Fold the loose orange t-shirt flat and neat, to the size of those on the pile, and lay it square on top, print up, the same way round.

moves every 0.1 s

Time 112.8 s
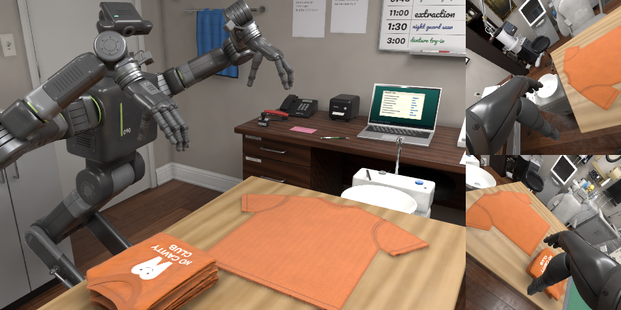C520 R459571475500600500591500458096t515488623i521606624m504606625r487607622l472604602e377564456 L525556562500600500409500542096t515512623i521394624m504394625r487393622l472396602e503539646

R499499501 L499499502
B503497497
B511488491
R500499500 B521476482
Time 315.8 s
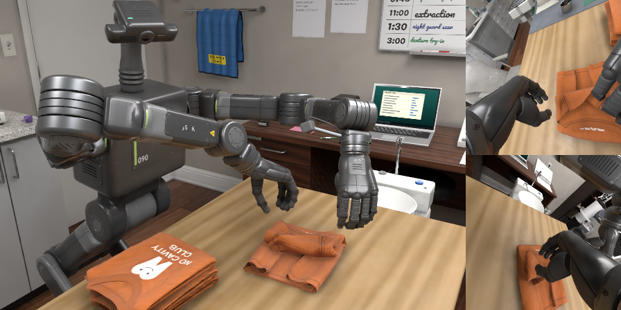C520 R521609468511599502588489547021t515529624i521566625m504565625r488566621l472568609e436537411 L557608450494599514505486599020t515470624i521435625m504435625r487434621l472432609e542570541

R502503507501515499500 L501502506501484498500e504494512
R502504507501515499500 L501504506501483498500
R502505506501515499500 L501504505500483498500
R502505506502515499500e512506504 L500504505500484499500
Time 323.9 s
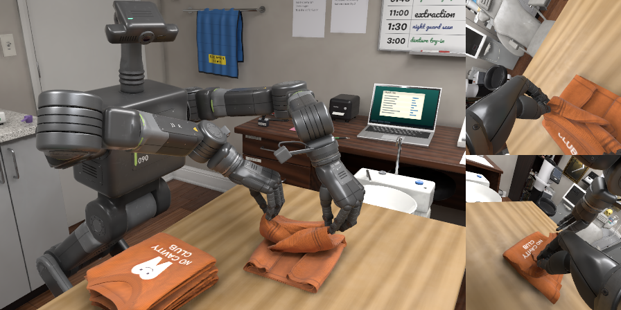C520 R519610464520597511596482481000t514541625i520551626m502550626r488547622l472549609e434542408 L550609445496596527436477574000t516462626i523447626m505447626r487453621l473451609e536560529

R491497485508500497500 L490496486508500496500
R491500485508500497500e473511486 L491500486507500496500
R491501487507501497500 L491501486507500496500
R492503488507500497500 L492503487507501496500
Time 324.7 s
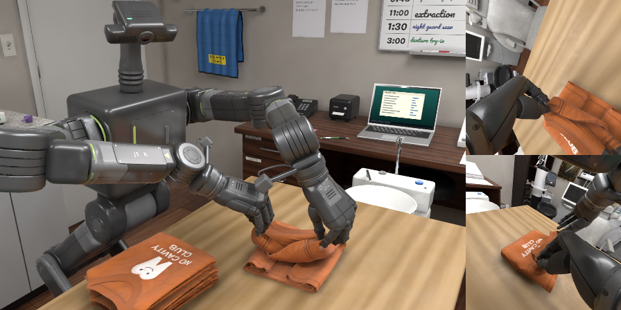C520 R513612454527592529595480477000t514541625i520551626m502550626r488547622l472549609e416553399 L545611435505590544435470570000t516462626i523447626m505447626r487453621l473451609e520561509

R497505495504500498500 L495505495503500497500
R498503498
R499500500
hold
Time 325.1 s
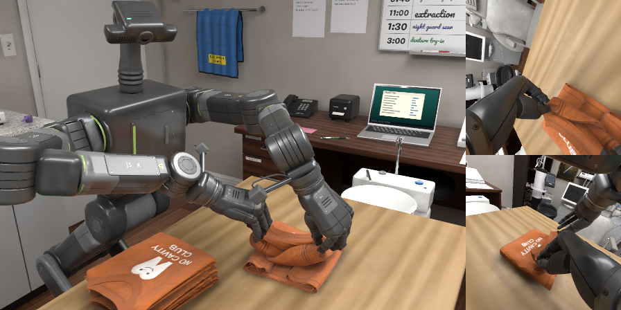C520 R512614452529590533595479476000t514541625i520551626m502550626r488547622l472549609e413556398 L543613433508588548434469569000t516462626i523447626m505447626r487453621l473451609e516562506

hold
hold
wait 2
R501499502 L500499502
hold
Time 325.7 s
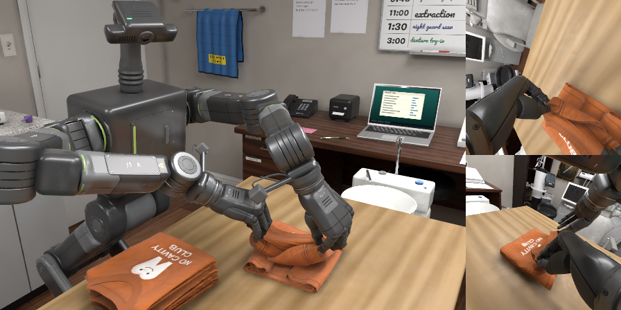C520 R512614452529590533595479476000t514541625i520551626m502550626r488547622l472549609e413556398 L543613433508588547434469569000t516462626i523447626m505447626r487453621l473451609e516562506

hold
L500499502
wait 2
R500498502502501500500 L500498503501501499500
R500497503503502499500 L501498504502501498500
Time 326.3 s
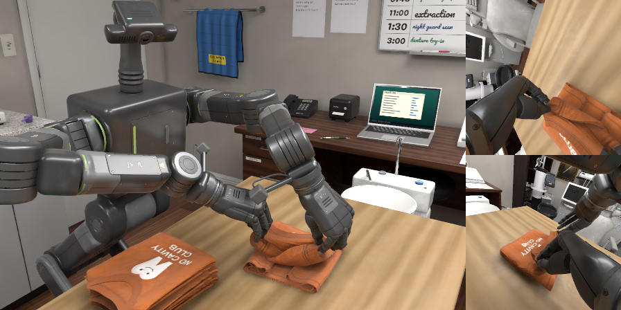C520 R512614453529590534595479475000t514541625i520551626m502550626r488547622l472549609e413556398 L544613433509587548434469569000t516462626i523447626m505447626r487453621l473451609e516562506

R501496504504503498500 L501497505503501497500
R501496505505503498500 L501496505503501496500
R502496505505503498500 L502496505504501495500e497503499
R502496506506504498500 L502496506504501495500e498506499
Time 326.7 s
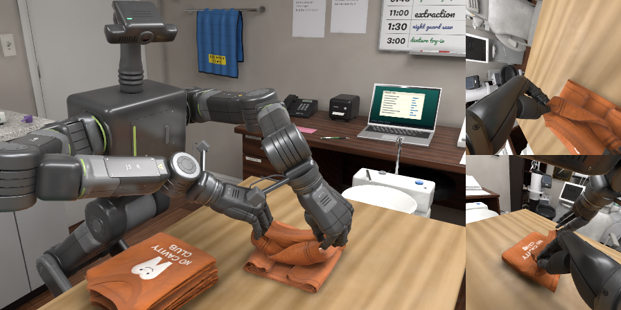C520 R513613454532587538593478470000t514541625i520551626m502550626r488547622l472549609e413559397 L545612435514585551434470568000t516462626i523447626m505447626r487453621l473451609e516562506

R502495506506504497500 L502497507504501496500
R502495506507504497500 L502495506504502495500
R501496506507504497500 L502496507505502494500
R502495505507504497500 L501495506505502494500
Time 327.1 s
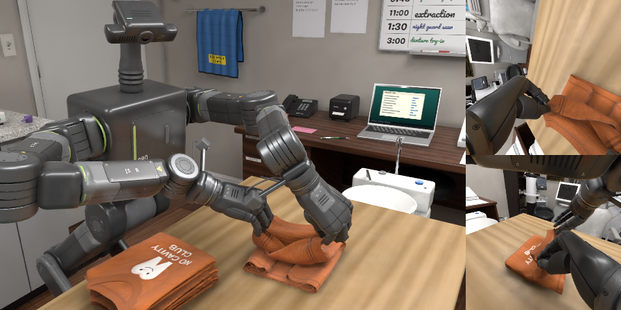C520 R514611456538581544590478463000t514541625i520551626m502550626r488547622l472549609e412563397 L546611437521580556433470568000t516462626i523447626m505447626r487453621l473451609e516563506

R502495505507503496500 L502494506505502494500
R502495506507502496500 L502494506505502494500
R502495506507502495500 L502495506506502494500
R502495506507501495500 L501495506506502494500e496504497
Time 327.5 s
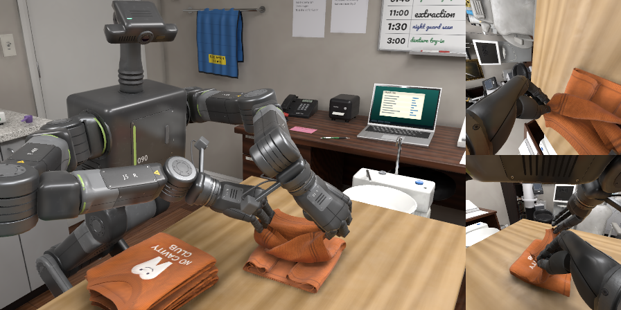C520 R515609458544574550587477457000t513541625i520550626m502550627r488547622l472549609e411568396 L547609439529574561432471568000t515462626i523447626m505447626r487453621l473451609e515562505

R501496505507501496500 L501495506505502494500e498505497
R501496505506501497500 L501496506505502494500e499505499
R502495505506501497500e499507500 L502496506504501495500
R502496505505501497500e498507499 L501496505504501495500
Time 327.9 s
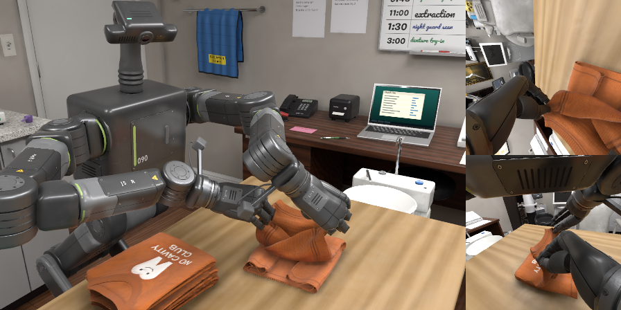C520 R516607460548567556586477454000t513546623i521548625m501552628r488547622l472549609e411572396 L548607441537567565432472567000t515462626i523447626m505447626r487453621l473451609e515563505

R501496504505501497500e498508500 L501495505504501496500
R500497504504501497500e498508500 L500496504503501497500
Re499505500 L500497503502501498500e499504499
L500498502
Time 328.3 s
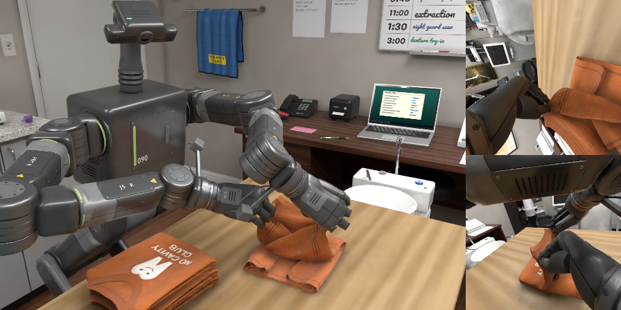C520 R516606461551562559584476452000t513547623i521548625m501552628r488547622l472549609e410575396 L548606442540562567431472567000t515462626i523447626m505447626r487453621l473451609e514563504

L500500502500500500500
hold
hold
hold
R499500499 L498499499499500500500
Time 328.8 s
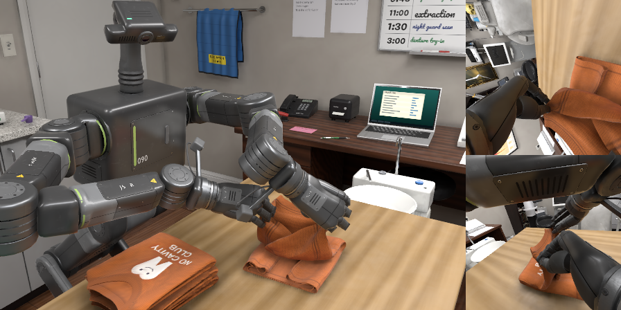C520 R516606461551562559584476452000t513547623i521548625m501552628r488547622l472549609e410575396 L549606442541562567431472567000t515462626i523447626m505447626r487453621l473451609e514564504

R498500497 L497500497
R496501495499501500500 L496501495498500500500
R495502494 L495501494498500500500
R495503493 L495501493497500499500
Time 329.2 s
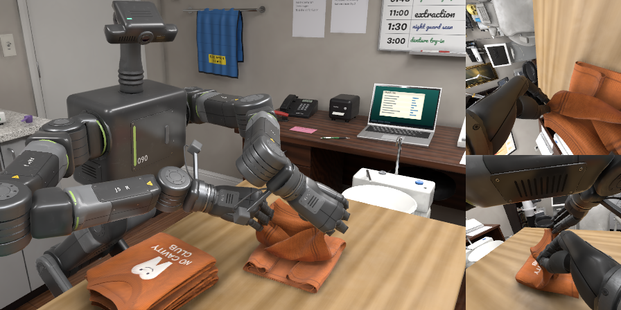C520 R515607458552563558584476451000t513547623i521548625m501552628r488547622l472549609e408575396 L547607439541563566431474568000t515462626i523447626m505447626r487453621l473451609e512564503

R495503492499500501500 L494502493
R495504492 L495503493497500500500
R495504493499501501500 L495504494497500500500
R495505494499501501500 L495504494497500500500
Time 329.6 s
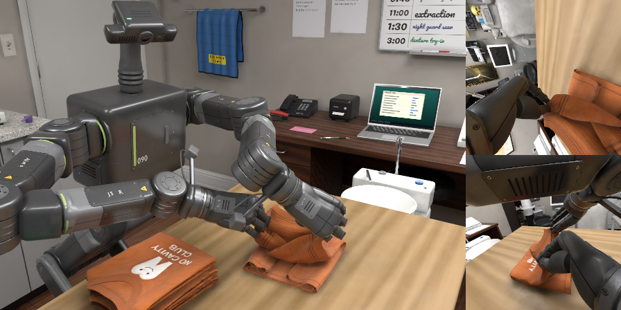C520 R513609455552564557584476451000t513547623i521548625m501552628r488547622l472549609e404575396 L545609436541566563431477569000t515462626i523447626m505447626r487453621l473451609e510566501

R495505494498500501500 L494505494497501500500
R496506494 L495505494497501501500
R496505495498500500500 L497505496497500501500
R497504496 L497504497
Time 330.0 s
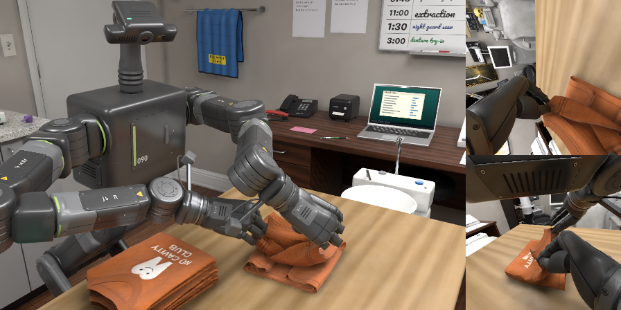C520 R511612452551566556584476452000t513547623i521548625m501552628r488547622l472549609e401576396 L543611433540568561432478570000t515462626i523447626m505447626r487453621l473451609e508567499

R497503497499501501500 L497503498498500500500
L498501499
R499500501
hold
hold
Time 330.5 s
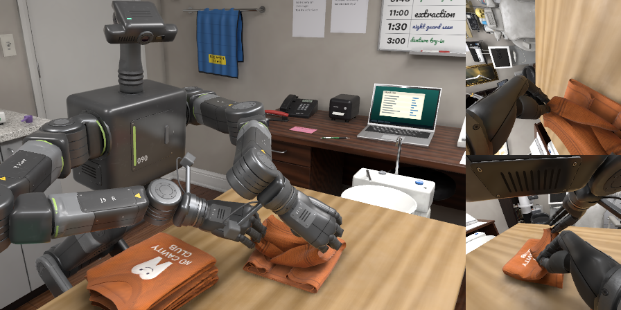C520 R511613451551566555584476451000t513547623i521548625m501552628r488547622l472549609e400576396 L543612432541569560432479570000t515462626i523447626m505447626r487453621l473451609e507568499

hold
R499498501500499499500t507532482i498484492m504486493 Li496524489m500512494r500499500
Rt505521489i499490495m504491494r499504501l500504501 L500499501500501500500t503470486i497516493m499506496r500495501l499496500
R499498501t503499498i500505499m503503497r499509501l499511501 Lt501492495i498499498m499495498r500487501l499491501
R500498502499500500500t502482501i500515500m502510498r500515500l500515500 Lt500508498i499489499m499488499r500484500l499484501
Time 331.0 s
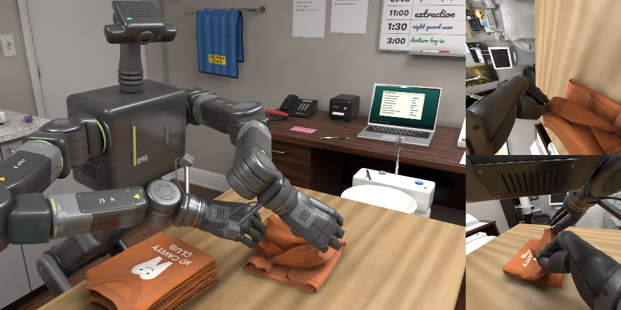C520 R511613451551566555584475452000t514548622i522551626m502555627r487551622l472553610e400576396 L543612432541569560432479571000t515461625i521446626m504446626r487448622l472447610e507568499

R500498502498499501500t501479502i500513501m502511498 L500499502498501501500t500511499i500489499m500488500r501489500l500488500
R499498501497498503500t501478502i500511500m502511498l501506499 L500499501496502503500t500514500i500488499m500490500r500492499l499490499
R497498499495498504500t500492501i499505500m501505499r500506500l501505500 L499497499494502505500t500507500i500494500m500497500r500496500l501495499
R496497496492498505500t500499500m500501500 L498496496493502506500t500501500i500498500
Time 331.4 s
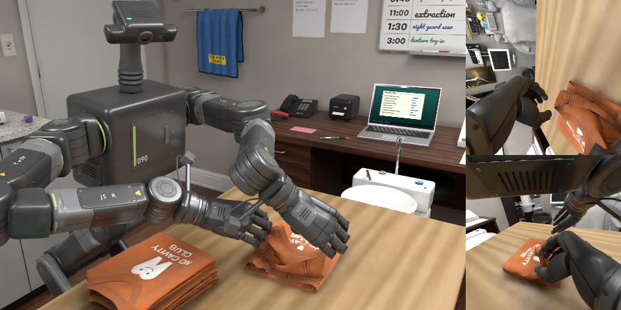C520 R510613451548570554586476454025t515526624i521564625m505567625r487563622l472565609e400573396 L543612431540573556435480573025t515473624i521433625m504433625r488435621l471433609e510568501

R494496493490499507500l500503500e500474501 L496495493491501508500i500501500
R492495491488500508500t500502500e500472502 L495495491490501509500
R491494491487500507500e500473503 L494495489490501510500i500501500
R490495491487499507500 L495495488490501511500
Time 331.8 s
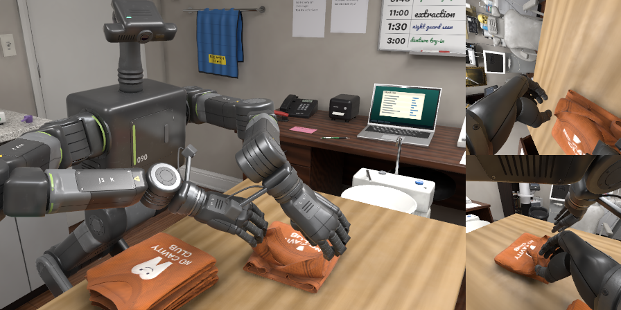C520 R507612447541580544588478458022t515528624i521565625m504566625r487566622l472568609e400563396 L541611427533582546438482576023t515472624i521434625m504434625r488435622l472432609e513567503

R490493489486499508500 L495493487489501512500
R490491489485500508500 L495490486488501512500
R490490490485500508500 L495491487488501512500e501496500
R491490492485500507500 L496490488489501513500e500493501
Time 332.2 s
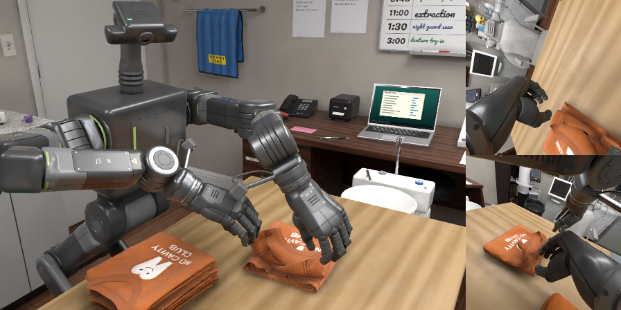C520 R503609441531592525591480463022t515528624i521565625m504566625r487566622l472568609e399554398 L538609420516594531442484580022t515472624i521435625m504434625r488435622l472432609e514566503

R492488493484500507500 L497488490489501513500e503491504
R494489496484500507500 L498488493489501514500e507493506
R497488498485499507500 L500488497489501513500e512495508
R498490501487499506500 L502490499491501511500e511498510
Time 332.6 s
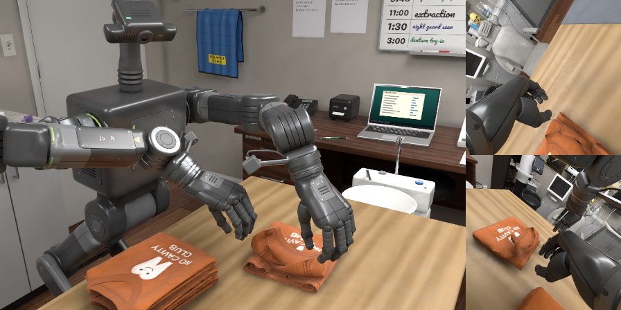C520 R500606438523597507592481467022t515528624i521565625m504566625r487566622l472568609e402545400 L537605416501598518446485583022t515472624i521435625m504434625r488435622l472432609e517563506

R499493502491499504500 L501493501494501507500
hold
L499498501
hold
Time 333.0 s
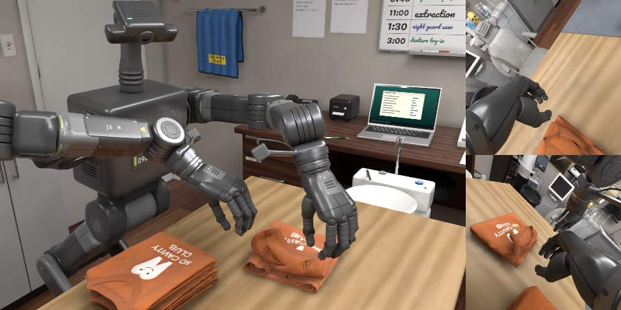C520 R499604437518598497594482470022t515528624i521565625m504566625r487566622l472568609e404542402 L537603415492599511448486584022t515472624i521435625m504434625r488435622l472432609e519563508

R499499501
hold
hold
L500499503
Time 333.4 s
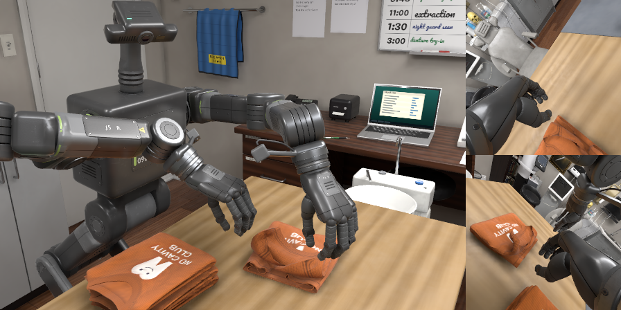C520 R499604437518598498594482470022t515528624i521565625m504566625r487566622l472568609e404542401 L537603415493599512448486584022t515472624i521435625m504434625r488435622l472432609e519563508

hold
hold
hold
R504499508 L503499508
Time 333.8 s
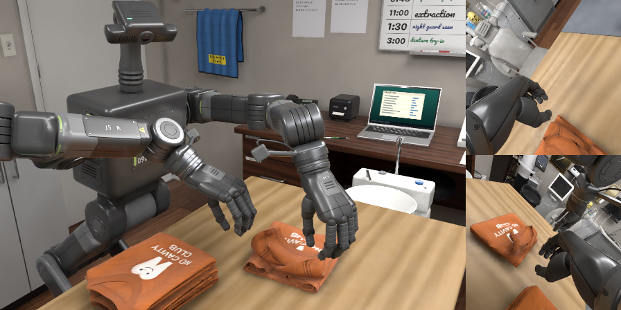C520 R499604437518598498594482470022t515528624i521565625m504566625r487566622l472568609e404542401 L537603415493599512448486584022t515472624i521435625m504434625r488435622l472432609e519563508

R507499514500499500500 L506499514500499500500
R511499519500498501500 L511500519
R512499521499498501500 L511500521500498500500e517498518
R513499523499498501500 L511500523e518497521
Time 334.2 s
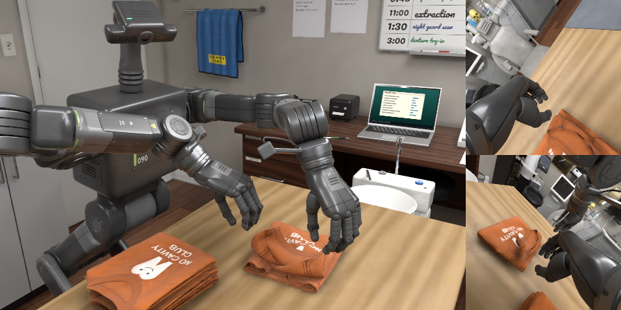C520 R503604443517599498595483472022t515528624i521565625m504566625r487566622l472568609e412540403 L541604421493599512446486583022t515472624i521435625m504434625r488435622l472432609e526564515

R513500525499498500500 L512500525500498500500e518498522
R513500527499497500500 L513501526500498501500
R514501528499497501500 L513502527500498501500
R515501527500497501500e530493514 L513502528500498500500
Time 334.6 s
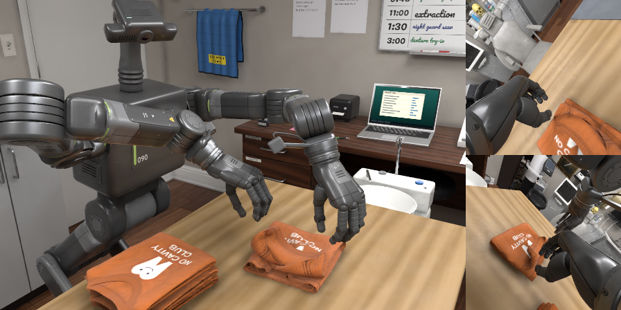C520 R509604453516599497596484476022t515528624i521565625m504566625r487566622l472568609e424537407 L546605431492599511444486582022t515472624i521435625m504434625r488435622l472432609e534564525

R516501527500497501500 L513503528500498500500
R515502528499497501500 L513504529500498500500
R515504529499497501500 L513505529500498500500
R515507529500496501500 L513507530499498499500e514503530
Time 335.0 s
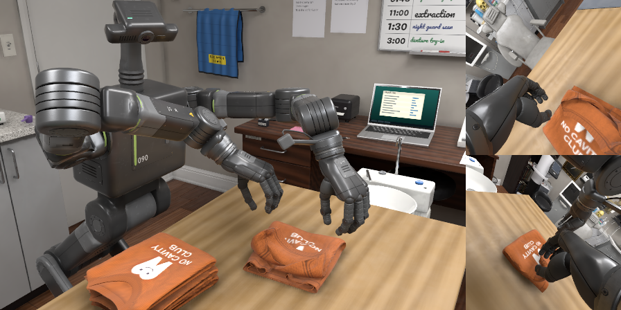C520 R515606464515599497597485480022t515528624i521565625m504566625r487566622l472568609e436535413 L551607442492599511442486580022t515472624i521435625m504434625r488435622l472432609e540566536

R515511528501496502500e530503517 L512510529499498499500
R513513524501497502500 L510512526499498499500
R511514520500497501500 L508514522499498499500
R508517514500498501500 L506516516499499499500
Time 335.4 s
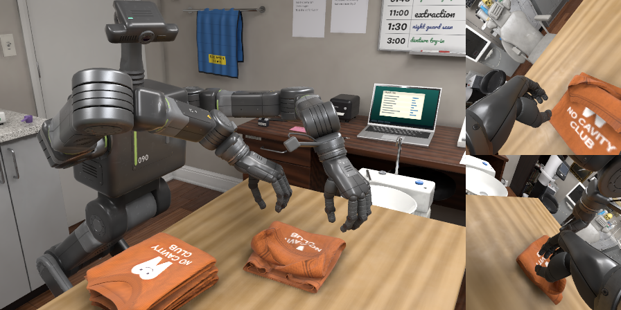C520 R521611474512599498598488484022t515528624i521565625m504566625r487566622l472568609e447537419 L556612453493599509439489579022t515472624i521435625m504434625r488435622l472432609e544568547

R506517510500498501500 L503516511499499499500
R503517506 L501515507
R502515504500500501500 L500515505499500499500
R500509501 L500509502
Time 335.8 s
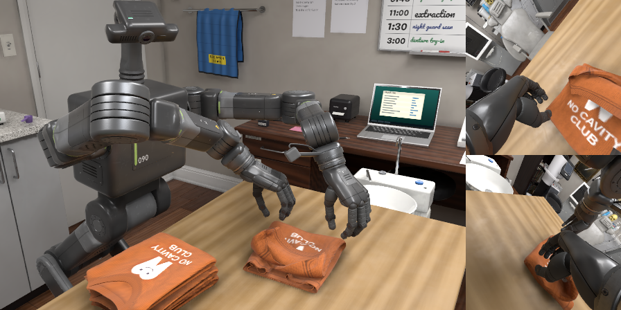C520 R523618477510599498598489486022t515528624i521565625m504566625r487566622l472568609e453541421 L557619456494600507439491578022t515472624i521435625m504434625r488435622l472432609e546572551

L499503501
hold
hold
hold
hold
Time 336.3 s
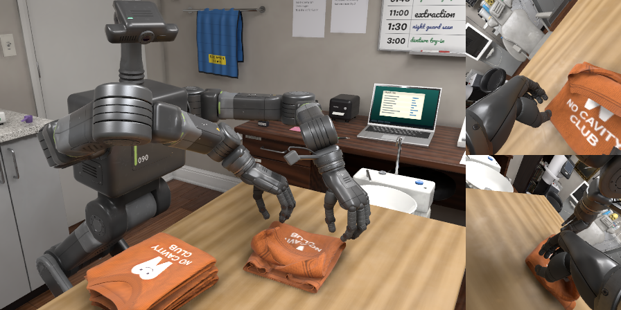C520 R523619477510599498598490486022t515528624i521565625m504566625r487566622l472568609e453542421 L557620456495600507439491579022t515472624i521435625m504434625r488435622l472432609e546572552

R499499500 L499498498
L498498498
hold
hold
R499499500
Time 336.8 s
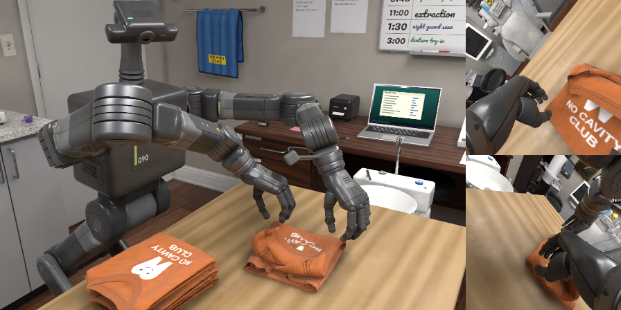C520 R523619477510599498598490486022t515528624i521565625m504566625r487566622l472568609e453542421 L557619456494600507439491579022t515472624i521435625m504434625r488435622l472432609e545572551

hold
R499500500 L499500500
R499502500 L499502500
R499505500 L499505500
R499507500e502502500 L499507501499500500500
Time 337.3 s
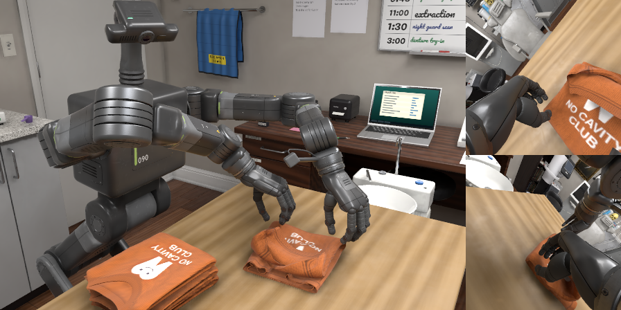C520 R523621477510599498598490486022t515528624i521565625m504566625r487566622l472568609e453543420 L557621456495600507439491579022t515472624i521435625m504434625r488435622l472432609e545573551

R499508500501499501500 L498508501499500499500
R499507500 L498508501499500499500
R498508499500500501500 L498507500499500499500
R499507499 L499506500
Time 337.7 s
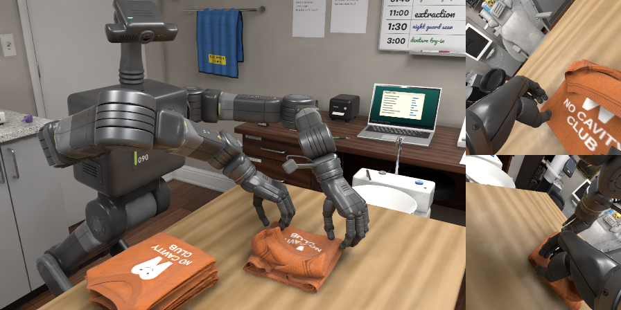C520 R523625477509600499599491486022t515528624i521565625m504566625r487566622l472568609e454544420 L557625456496600506439493579022t515472624i521435625m504434625r488435622l472432609e546575552

R499505500 L498505500
hold
hold
hold
Rt500504500i500496500m500496500r500495500l500495500 Lt500496500i500503500m500504500r500505500l500505500
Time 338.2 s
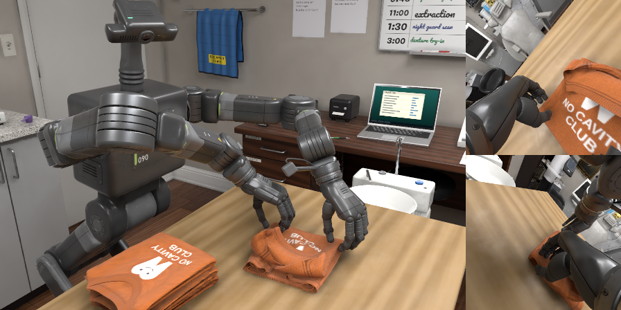C520 R523626477509600499599491486022t515528624i521565625m504566625r487566622l472568609e455546420 L557626456496600505439493579022t515472624i521435625m504434625r488435622l472432609e546576552

Rt500505500m500495500r500494500 Li500504500
Ri500496500m500495500r500494500l500495500 Lt500496500i500504500m500505500r500506500l500505500
Rt500504500i500495500m500495500r500494500l500495500 Lt500496500i500504500m500505500r500506500l500505500
Rt500504500m500495500r500494500l500495500 Li500504500m500505500r500506500l500505500
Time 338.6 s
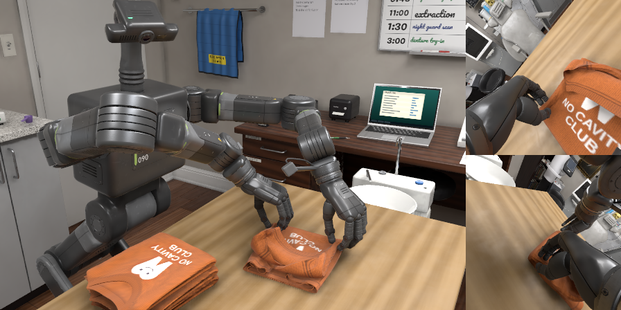C520 R523626477509600499599491486011t515534624i521560625m504559625r487558622l472561609e455546420 L557626456496600505439493579012t515467624i521440625m504441625r487442622l472439609e546576552

Rt500504500i500495500m500495500r500494500l500495500 Lt500496500i500504500m500505500r500506500l500505500
Rt500504500i500495500m500495500r500494500l500494500 Lt500496500i500505500m500505500r500506500l500505500
Rt500505500i500495500m500495500r500494500l500494500 Lt500496500i500505500m500505500r500506500l500505500
Rt500505500i500494500m500495500r500494499l500494500 Lt500495500i500505500m500505500r500506500l500505500
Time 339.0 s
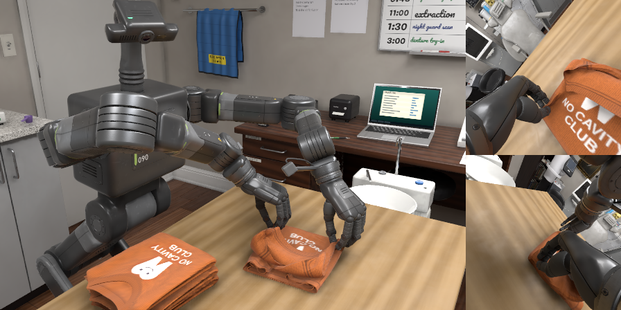C520 R523626477509600499599491486000t515539625i521554626m504553626r487551622l472554609e455546420 L557626456496600505439493579003t515463625i521444626m504446626r487450622l472446609e546576552

Rt500505500i500494500m500495500r500495499l501494500 Lt500495500i500506500m500505500l500506500
Rt500505500i500494499m500495500 Lt500494500i500506500m500506500
Rt500506500i500494498m500495500 Lt500494500i500507499m500506500l501503500
Lt500492499m500505499
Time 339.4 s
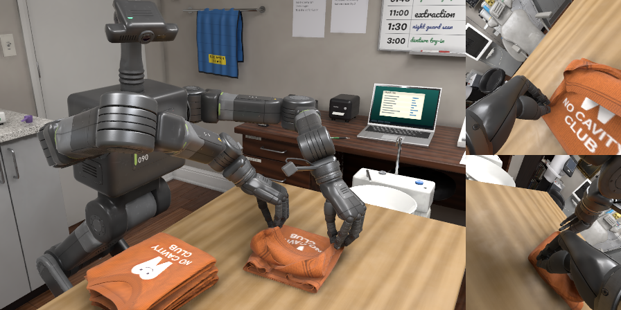C520 R523626477509600499599491486000t515541626i521551626m504548626r487547621l473549609e455546420 L557626456496600505439493579000t515462626i521449626m504450627r487453622l472451609e546576552

Rt501510497i499494498m500497499 Lt501488496i499507497m500504497
Rt503525490i498485494m501493496 Lt502474489i498515494m501508495
Rt504537482i497478490m501490494 Lt504462481i497522490m501512493
Rt505539479i498476488m501489493 Lt505460478i497524488m501512493
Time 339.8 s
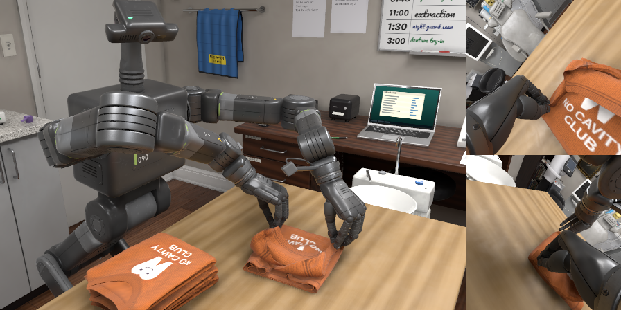C520 R523626477509600499599491486000t514544625i521550626m504547626r487547621l473549609e455546420 L557626456496600505439493579000t516461626i521449626m507450627r487453622l473451609e546576552

Li497523489
Rt506537480
R500497501 L499497501
R500495502i496477489 L500495501
R500494503 L502493502
